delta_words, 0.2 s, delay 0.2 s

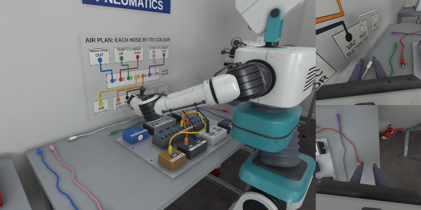R 485 290 1272, 0 100 0, 86 0 50, 36. L -61 438 1153, 21 49 85, 97 0 -25, 36. Base. Camera 462, 0 33 94, 100 -1 0

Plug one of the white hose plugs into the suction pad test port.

R right 0 L down 12 tipaway 0
